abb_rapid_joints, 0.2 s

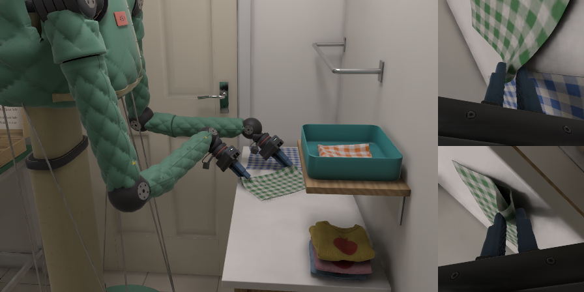R joints 13 7 -71 97 -37 -96 21, 523 137 810, 72 -30 -63, -40 57 -72, 14. L joints -7 20 -10 104 28 -43 55, 688 253 813, 72 -29 -63, -40 58 -71, 15. Torso joints 914. Base. Camera 585 -1347 1477, -10 93 -34, 99 10 -2
T_ROB_R: MoveAbsJ [12.6,7.0,-70.6,97.2,-36.9,-95.8,21.0], vmax, fine, tool0;
T_ROB_R: g_MoveTo 14.5;
T_ROB_L: MoveAbsJ [-6.8,20.0,-9.9,104.4,27.5,-43.3,55.4], vmax, fine, tool0;
T_ROB_L: g_MoveTo 15.2;
Set_torso [914.3];
Set_base [0.0,0.0,0.0];

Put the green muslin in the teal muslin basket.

T_ROB_R: MoveAbsJ [12.2,5.6,-70.7,98.0,-37.0,-97.2,20.3], vmax, fine, tool0;
T_ROB_R: g_MoveTo 17.5;
T_ROB_L: MoveAbsJ [-8.0,21.6,-8.9,106.5,28.3,-44.8,55.8], vmax, fine, tool0;
Set_base [0.0,-0.1,0.0];
